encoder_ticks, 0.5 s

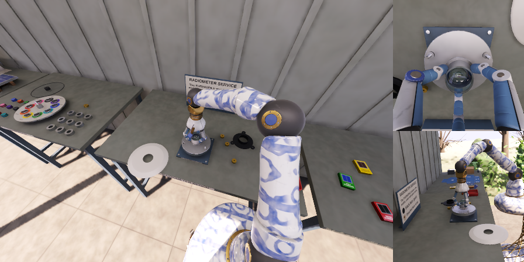R joints -7 41 46 86 -31 67 -2, 468 310 95, -1 0 -100, 49 87 -1, 49, tips 0 -31 146, 29 17 146, -28 16 146. Torso joints 500. Base. Head 17 48. Camera 16 174 673, 64 19 -74, 29 -96 0
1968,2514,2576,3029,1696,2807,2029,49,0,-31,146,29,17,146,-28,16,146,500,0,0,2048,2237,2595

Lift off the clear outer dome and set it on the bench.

2019,2432,2606,3060,1748,2844,1998,34,0,-23,143,18,11,143,-18,11,142,500,0,0,2048,2235,2595
